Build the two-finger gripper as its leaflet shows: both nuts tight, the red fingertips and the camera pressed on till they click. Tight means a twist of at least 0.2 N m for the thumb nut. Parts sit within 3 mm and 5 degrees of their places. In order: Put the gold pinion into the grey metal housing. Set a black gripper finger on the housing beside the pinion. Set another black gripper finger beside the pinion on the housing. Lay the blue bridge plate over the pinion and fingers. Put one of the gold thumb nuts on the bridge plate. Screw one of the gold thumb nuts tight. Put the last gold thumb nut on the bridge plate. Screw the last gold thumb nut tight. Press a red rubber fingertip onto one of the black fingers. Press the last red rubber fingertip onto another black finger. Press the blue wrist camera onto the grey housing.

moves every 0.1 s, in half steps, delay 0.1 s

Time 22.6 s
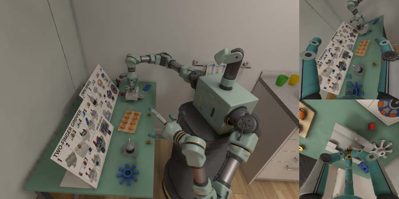C538 R471695537500600500504500600010t500487646i512507646m488506646e535647565 L515647396446523581584514552142t500582647i571459647m429459647e573693323

hold
R502498500500502500500
R498502498498504502500
R496506498498508504500
R498508498
R500510500
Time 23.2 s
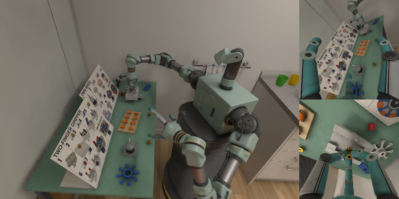C538 R470696537499600499507501600010t500487646i512507646m488506646e535648565 L515647396447523581584514552142t500582647i571459647m429459647e573693323

R502510498
R502510498
R504512498
R502496500
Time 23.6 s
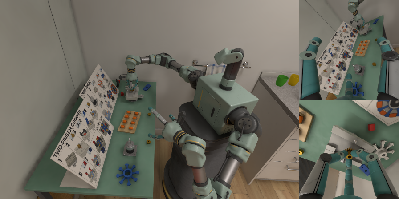C538 R470698537498600499508501600010t500487646i512506646m489506646e535648565 L515647396447523581584514552142t500582647i571459647m429459647e573693323

R502492500i488493494
hold
hold
hold
